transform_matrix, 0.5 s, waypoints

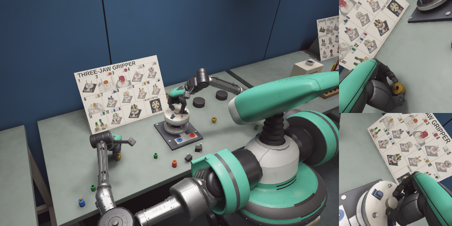R 534 80 131, 2 -4 -100, 84 54 0, 17, tips 16 25 125, 16 69 126, 6 45 63, -10 43 56, -22 42 51. L 483 394 28, 0 0 -100, -87 50 0, 15, tips 15 -26 125, 15 -70 125, 6 -43 74, -10 -40 66, -22 -39 59. Base. Camera -258 560 840, 69 -38 -62, -47 -88 2
right matrix: -0.539 0.842 0.025 0.534 0.841 0.540 -0.040 0.080 -0.047 -0.001 -0.999 0.131; gripper: 0.017; thumb: 0.016 0.025 0.125; index: 0.016 0.069 0.126; middle: 0.006 0.045 0.063; ring: -0.010 0.043 0.056; little: -0.022 0.042 0.051
left matrix: -0.502 -0.865 -0.001 0.483 -0.865 0.502 -0.004 0.394 0.004 -0.001 -1.000 0.028; gripper: 0.015; thumb: 0.015 -0.026 0.125; index: 0.015 -0.070 0.125; middle: 0.006 -0.043 0.074; ring: -0.010 -0.040 0.066; little: -0.022 -0.039 0.059
base: 0.000 0.000 0.000

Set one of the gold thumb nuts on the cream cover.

right matrix: -0.541 0.841 0.013 0.531 0.840 0.541 -0.037 0.027 -0.038 -0.009 -0.999 0.209; gripper: 0.020; thumb: 0.016 0.021 0.125; index: 0.015 0.072 0.126; middle: 0.006 0.043 0.073; ring: -0.010 0.040 0.063; little: -0.022 0.040 0.058
left matrix: -0.501 -0.865 -0.002 0.483 -0.865 0.501 -0.004 0.394 0.004 -0.001 -1.000 0.029; gripper: 0.000; thumb: 0.015 -0.034 0.123; index: 0.016 -0.062 0.124; middle: 0.006 -0.043 0.073; little: -0.022 -0.039 0.060
